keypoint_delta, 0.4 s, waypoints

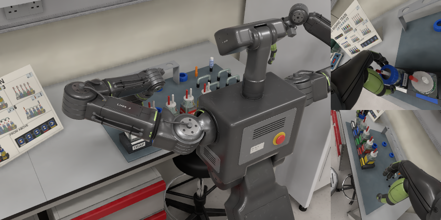R 367 754 1322, 0 100 1, -97 -1 25, 52, tips 15 13 125, 24 80 125, 6 80 126, -10 40 65, -21 39 59. L -142 890 1141, 0 100 -1, 92 0 -39, 61, tips 15 -9 124, 23 -85 126, 6 -85 126, -10 -41 66, -22 -39 59. Base. Camera 1038, -1 60 80, 100 2 0

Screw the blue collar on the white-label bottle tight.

R500500501505501499496501501t500500500i500500500m500500500r500500500l500500500 L500500501474500509524500488t500492499i500505499m500507499r500500500l500500500
